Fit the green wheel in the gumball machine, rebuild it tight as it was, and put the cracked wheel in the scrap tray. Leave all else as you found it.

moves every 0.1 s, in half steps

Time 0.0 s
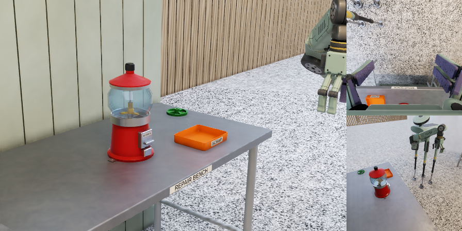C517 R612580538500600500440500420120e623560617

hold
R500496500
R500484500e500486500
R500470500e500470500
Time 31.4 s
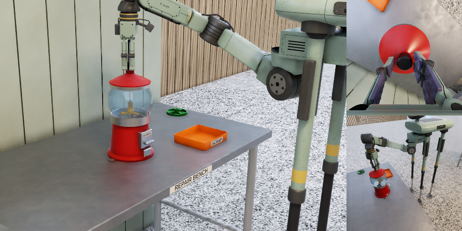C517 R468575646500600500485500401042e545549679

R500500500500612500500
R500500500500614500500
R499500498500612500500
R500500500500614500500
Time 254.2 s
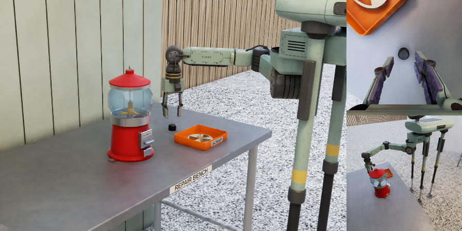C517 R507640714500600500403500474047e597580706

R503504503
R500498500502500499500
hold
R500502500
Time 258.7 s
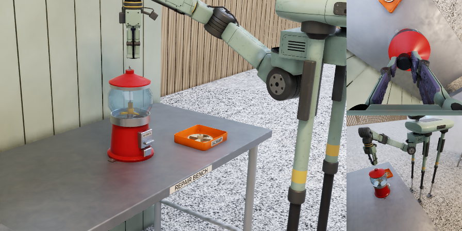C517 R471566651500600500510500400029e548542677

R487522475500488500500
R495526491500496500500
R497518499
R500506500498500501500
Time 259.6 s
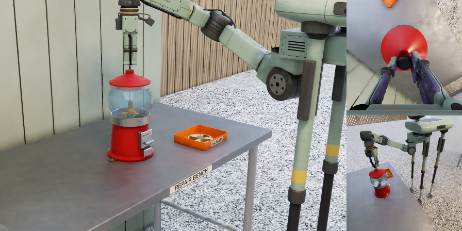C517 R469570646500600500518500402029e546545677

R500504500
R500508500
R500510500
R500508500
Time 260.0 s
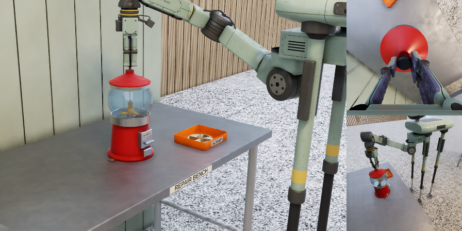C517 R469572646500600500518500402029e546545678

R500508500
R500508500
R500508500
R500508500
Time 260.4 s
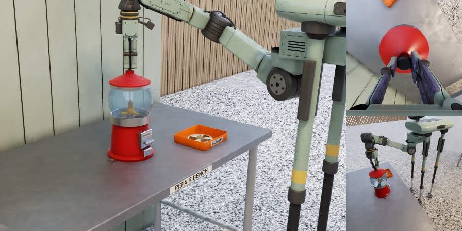C517 R469574646500600500518500402029e546546678

hold
hold
R499502498500548500500
R499502498500598500500
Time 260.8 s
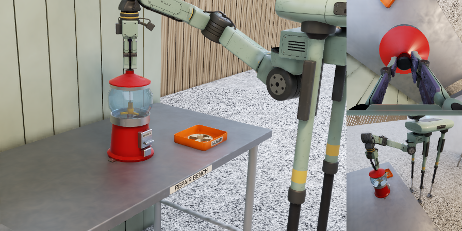C517 R469574646500600500504500400029e546546679

R499502498500616500500e513472495
R500502500500618500500
R500502500500618500500
R499502498500618500500
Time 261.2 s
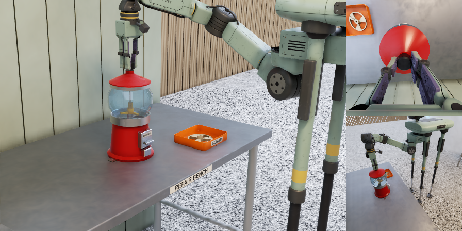C517 R469574646500600500425500433029e549540677

R499502498500614500500e506486494
R499502498500618500500e501496497
R500502500500616500500
R500502500500616500500e499502503
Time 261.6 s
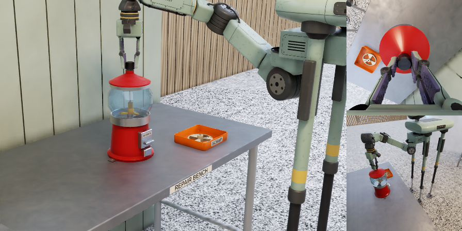C517 R469574646500600500400500503029e550537676

R500502500500618500500
R500502500498618501500e499504503
R500502500500616500500
R500502500500618500500e497508503
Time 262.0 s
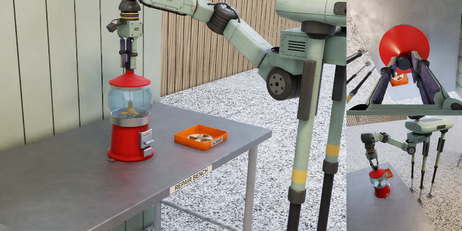C517 R469574646500600500448500585029e550537676

R500502500498616501500
R500502500498616501500e501504504
R500502500498616501500e499506503
R500502500498616501500e503500501
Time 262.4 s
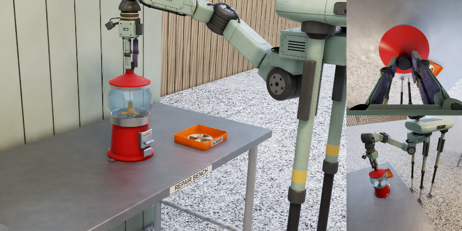C517 R469574646500600500532500595029e550538677

R500502500500616500500e503502503
R500502500500616500500e501502504
R500502500498616501500e499506504
R500502500500618500500
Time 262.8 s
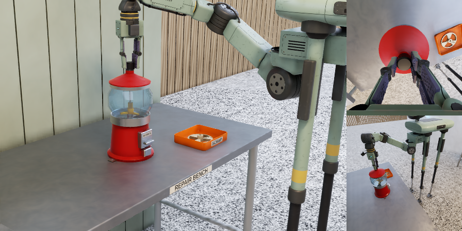C517 R469574646500600500593500536029e550538677

R500502500500618500500e503504503
R500502500501616502500
R500502500500618500500
R500502500500608500512e511480494
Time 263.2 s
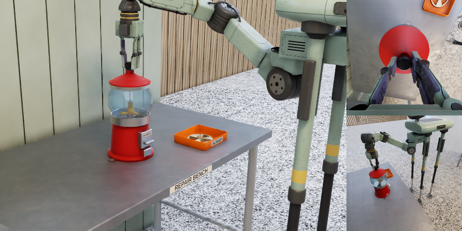C517 R469574646500600500592500460029e551536676

R500502500501566502500
hold
R502500499500504500500
R500500500500492500500
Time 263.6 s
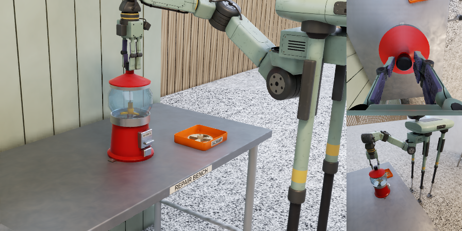C517 R469575646500600500568500427042e552534676

R500500500500450500500
R500498500500406500500
R500498500500386500500
R498500501502384499500
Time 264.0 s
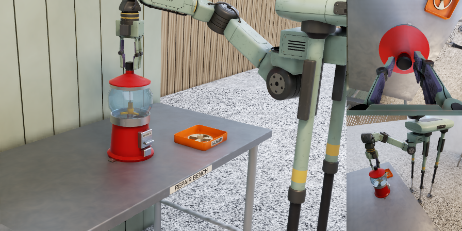C517 R469574646500600500597500477042e550538677

R500502500502384499500
R500500500500382500500
R500500500500382500500
R500500500500382500500e487530505
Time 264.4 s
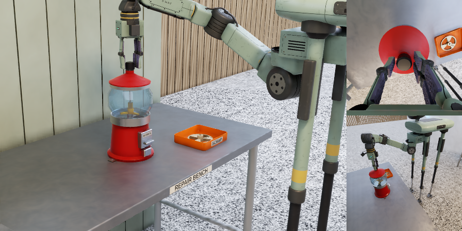C517 R469575646500600500580500560042e548543679

R499500498500384500500
R500502500500382500500
R500500500500382500500e496508501
R500500500500382500500e499494498
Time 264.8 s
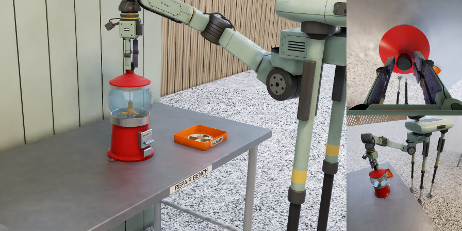C517 R469575646500600500504500600042e546548679

R500500500500384500500
R500500500500384500500e500500500
R500500500500382500500e502496499
R500500500500382500500
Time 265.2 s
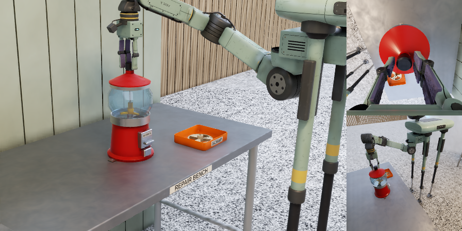C517 R469575646500600500426500568042e546547679

R500500500500380500500e498504501
R500500500500382500500e502496499
R500500500500382500500
R500500500500382500500e502498499
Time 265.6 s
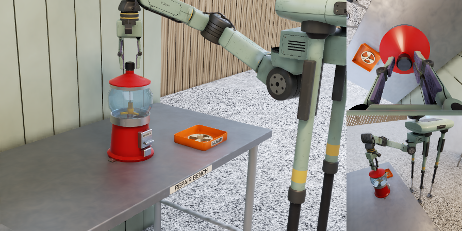C517 R469575646500600500401500485042e545548679

R500500500500382500500e506492500
R500500500500384500500
R500500500500382500500e498504501
R500502500500390500460e504494501
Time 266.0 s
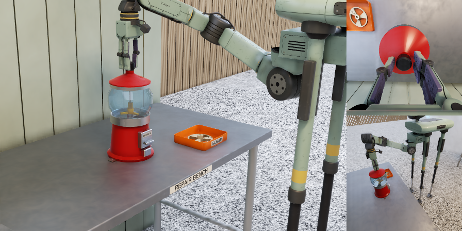C517 R469575646500600500440500420042e545548679

R500500500500430500460
R500498500500468500460
hold
hold
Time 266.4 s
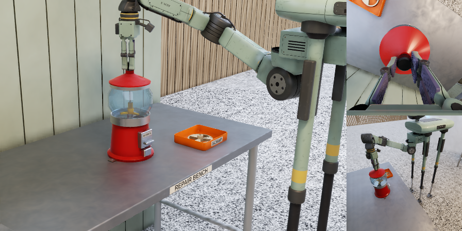C517 R469575646501600500481500402030e546547679

hold
hold
R499500498501550502500
R499500498501598502500
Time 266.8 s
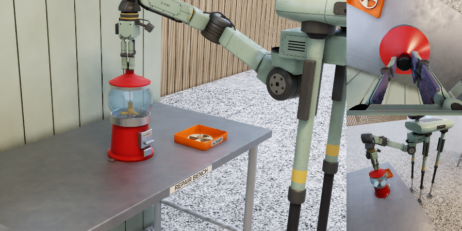C517 R469575646500600501467501406030e546547679

R497500499498616501500
R497500499498620501500
R497500499501618502500
R498500501501618502500
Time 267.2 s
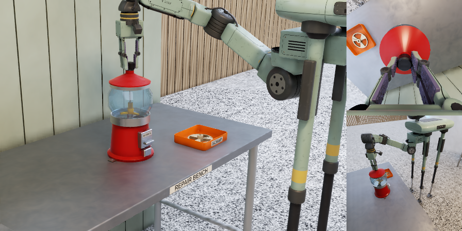C517 R469575646501600501406501465030e548542678

R498500501499618503500
R498500501501618502500
R498500501501620502500e506490498
R498500501501618502500e503498501
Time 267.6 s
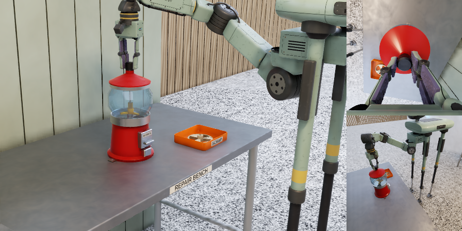C517 R469575646501600500409501541030e550538677

R500500500501616502500e501502502
R500500500501620502500
R500500500500618500500e501500502
R500500500500618500500e501500502
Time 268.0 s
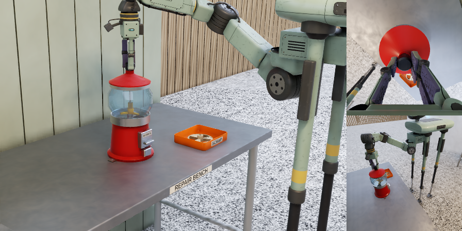C517 R469575646501600499474501597030e550538677

R500500500500620500500e499506503
R500500500500618500500
R500500500502618499500e500502500
R502500499500616500500e499502503
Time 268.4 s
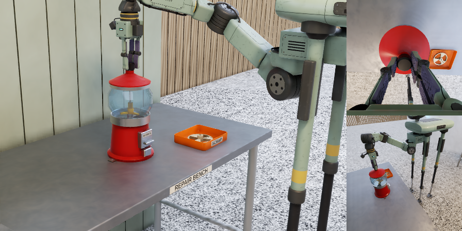C517 R468575646500600499567500574030e550538677

R502500499500620500500e499504503
R502500499500620500500e497498499
R501500497499618498500e499498498
R501500497499618498500e497500499
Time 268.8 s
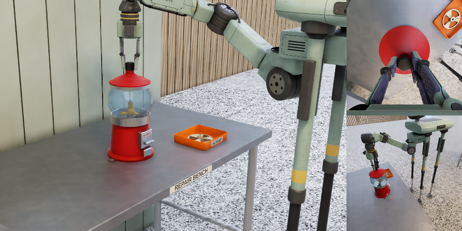C517 R469575646500600500600500495030e550538677

R499500498500620500500
R499500498500610500512
R499500498499570498500
hold
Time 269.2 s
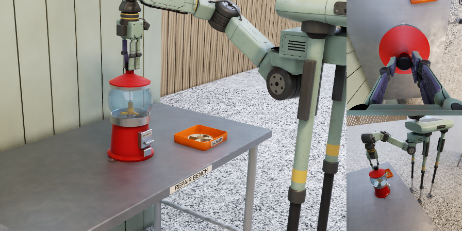C517 R468575646500600500570500428035e551535676

R500500500500504500500
R501500502500492500500
R501500502500450500500
R500500500500406500500
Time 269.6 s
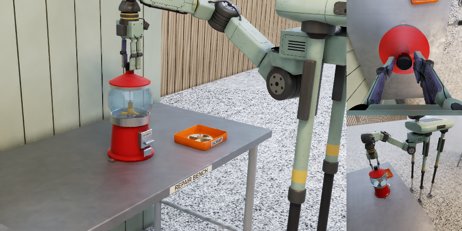C517 R469575646500600500579500439042e551536676

R500500500500386500500
R500500500500382500500e487534511
R500500500500386500500
R500502500500382500500
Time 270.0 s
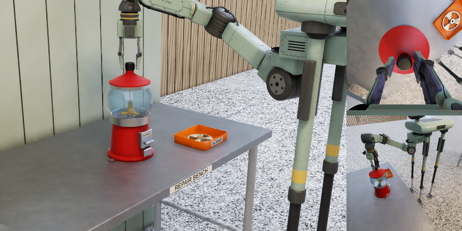C517 R469575646500600500598500520042e548542678

R500500500500382500500
R499500498500384500500
R500502500500384500500
R500500500500382500500
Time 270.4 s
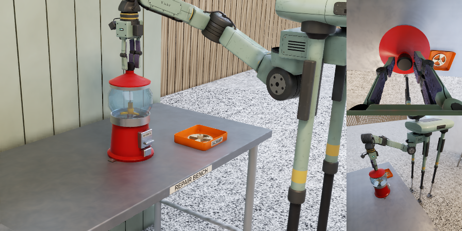C517 R469575646500600500546500589042e546547679

R500500500500384500500e500502500
R500500500500382500500
R500500500500384500500
R500500500500384500500e502496499
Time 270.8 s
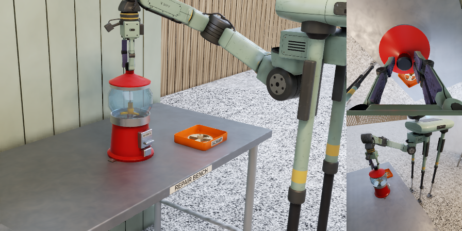C517 R469575646500600500461500592042e545549679

R500500500500384500500
R500498500501384502500
R500500500500382500500e504494501
R500502500500382500500
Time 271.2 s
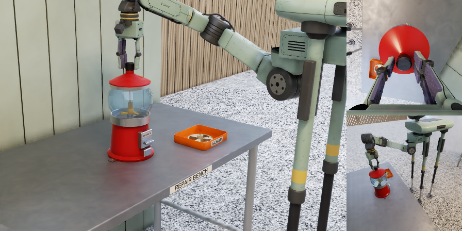C517 R468575646500600500404500529042e545548679

R500500500500382500500
R500500500500380500500e502496499
R500500500500380500500
R502498499500382500500e500502500
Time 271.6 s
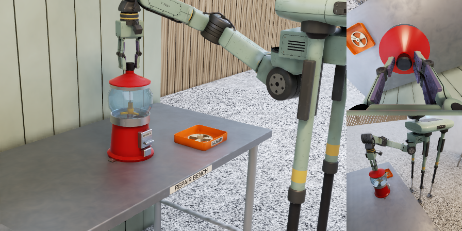C517 R469575646500600500417500444042e545548679

R500502500500382500500e504492499
R498500501500392500460
R500498500500426500460
R500500500500468500460
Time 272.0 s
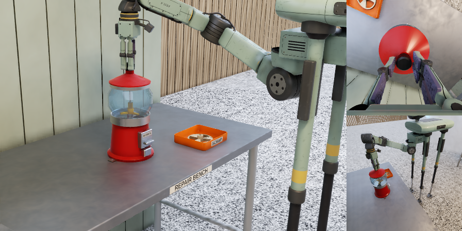C517 R469575646500600500477500403035e545548679

hold
hold
R499502498500550500500
R499502498500600500500
